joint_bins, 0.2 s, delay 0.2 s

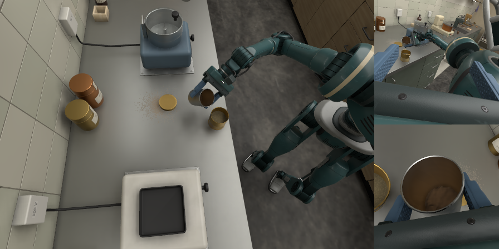R joints -47 44 63 126 -118 58 -42, 345 -549 106, 78 -19 -59, 29 -74 61, 66. L joints 60 35 -7 114 -47 78 -12, 317 116 427, -23 -97 -7, -97 22 8, 110. Torso joints 402. Camera 697 -363 771, -33 -22 -92, -64 77 5

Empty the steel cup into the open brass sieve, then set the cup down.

129 131 129 127 135 135 102 130 126 128 129 129 128 128 127 255 130
